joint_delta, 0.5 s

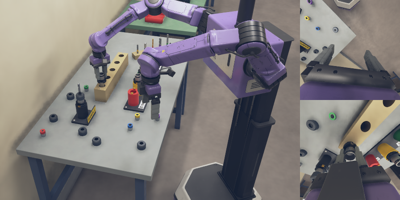R joints 107 46 44 69 -43 -76 108, 591 -401 141, 0 0 -100, -97 -26 0, 32. L joints 144 20 32 97 -16 -76 58, 515 155 320, 0 0 -100, 0 100 0, 94. Torso joints 827. Base. Camera 869 1127 1125, -27 -75 -60, -94 33 1

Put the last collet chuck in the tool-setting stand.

R694575433758464460762469 L502502499503499502500500 B500500500
